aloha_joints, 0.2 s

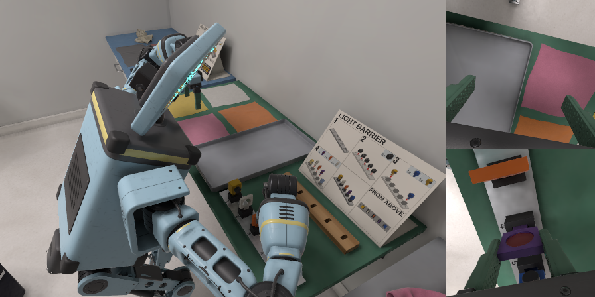R joints 115 79 -80 134 -88 95 -34, 364 -339 89, -2 -1 -100, 100 -1 -1, 47. L joints 144 55 -72 126 -57 110 -101, 346 236 284, 1 0 -100, 1 100 0, 110. Torso joints 350. Base. Camera 4 -721 830, 35 70 -62, 89 -45 0
[2.508, 0.968, -1.258, 2.205, -0.987, 1.914, -1.770, 1.00, 2.001, 1.371, -1.388, 2.341, -1.529, 1.655, -0.596, 0.43, 0.350, 0.000, 0.000, 0.000]

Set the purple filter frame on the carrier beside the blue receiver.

[2.508, 0.968, -1.258, 2.205, -0.987, 1.914, -1.770, 1.00, 2.001, 1.371, -1.389, 2.341, -1.530, 1.655, -0.596, 0.60, 0.350, 0.000, 0.000, 0.000]
